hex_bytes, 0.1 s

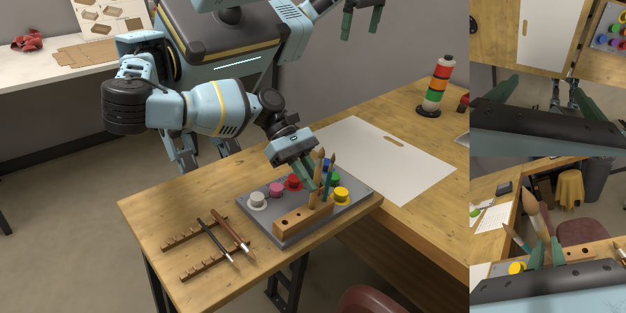R 172 487 558, 48 51 -71, -83 0 -56, 15. L 353 294 991, 0 100 0, -83 0 -56, 110. Base. Camera 610, 0 59 80, 100 0 0

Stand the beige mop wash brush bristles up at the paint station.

7BA7FF829800800800FF2800800800800800800000800800800
